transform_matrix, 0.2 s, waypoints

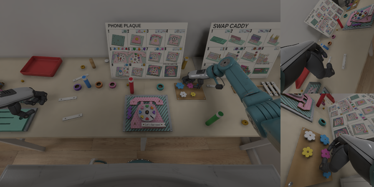R 565 -293 790, 0 0 -100, 49 87 1, 17, tips 17 24 107, 17 68 108, 6 44 70. L 337 387 953, 0 0 -100, -87 50 -1, 13, tips 17 -27 106, 18 -67 108, 6 -44 74. Base. Head 0 57. Camera 125 0 1388, 54 0 -84, 0 -100 0
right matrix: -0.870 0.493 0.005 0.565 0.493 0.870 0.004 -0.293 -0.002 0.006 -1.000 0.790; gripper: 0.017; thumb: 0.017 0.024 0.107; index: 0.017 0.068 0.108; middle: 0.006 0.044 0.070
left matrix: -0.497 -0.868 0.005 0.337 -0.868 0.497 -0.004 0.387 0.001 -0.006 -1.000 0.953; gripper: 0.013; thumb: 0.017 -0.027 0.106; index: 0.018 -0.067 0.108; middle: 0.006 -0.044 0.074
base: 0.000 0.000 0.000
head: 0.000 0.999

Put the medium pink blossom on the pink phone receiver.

right matrix: -0.870 0.493 0.004 0.565 0.493 0.870 0.004 -0.293 -0.002 0.006 -1.000 0.789; gripper: 0.002; thumb: 0.017 0.029 0.105; index: 0.018 0.062 0.105; middle: 0.006 0.044 0.067
left matrix: -0.497 -0.868 0.004 0.337 -0.868 0.497 -0.004 0.387 0.001 -0.006 -1.000 0.953
